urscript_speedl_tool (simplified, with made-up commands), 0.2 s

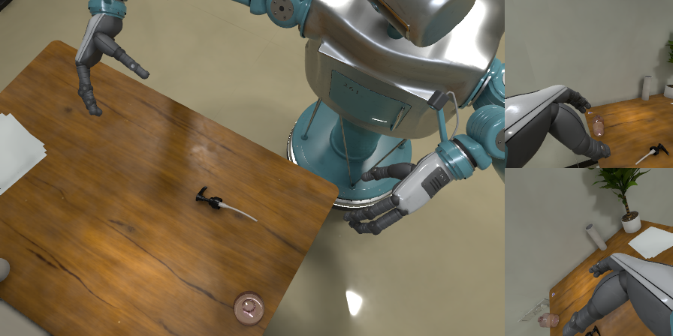R -244 642 440, 53 34 -78, -83 42 -38, 96, tips 15 -12 123, 21 106 124, 4 106 125. L 180 660 244, -65 75 13, 42 21 88, 76, tips 15 -2 125, 21 -93 126, 4 -94 125. Camera 950, 0 91 41, 100 0 0

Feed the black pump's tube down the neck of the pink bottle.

right: speedl(in_tool([-0.081, 0.198, 0.141, 0.84, 0.34, -0.22]), a=5)
right: rq_move(0)
right: set_thumb([0.000, 0.000, 0.000])
right: set_index([0.000, 0.000, 0.000])
right: set_middle([0.000, 0.000, 0.000])
left: speedl(in_tool([0.093, -0.007, 0.183, -0.13, -0.41, -0.14]), a=5)
left: rq_move(48)
left: set_thumb([0.000, 0.000, 0.000])
left: set_index([0.000, 0.000, 0.000])
left: set_middle([0.000, 0.000, 0.000])
